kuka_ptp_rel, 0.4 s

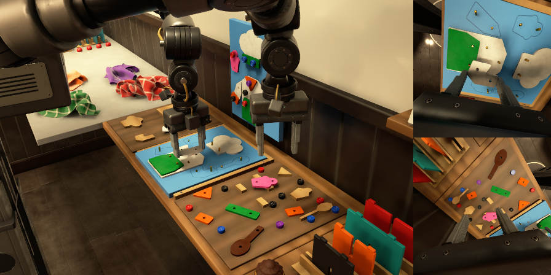R joints 108 37 -126 103 -62 8 82, 522 -311 168, 0 0 -100, -95 33 0, 60. L joints 86 -12 -112 92 -69 -4 113, 396 -62 69, 0 1 -100, 99 16 0, 65. Torso joints 892. Base. Camera 153 -964 607, 27 83 -48, 94 -34 -6

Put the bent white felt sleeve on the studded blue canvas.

R: PTP_REL {A1 -0.02, A2 -0.08, A3 0.01, A4 -0.08, A5 -0.01, A6 0.04, A7 0.00}
L: PTP_REL {A1 -2.17, A2 -6.47, A3 -1.47, A4 -13.91, A5 1.00, A6 3.30, A7 -6.39}
L: GRIP(54.9)
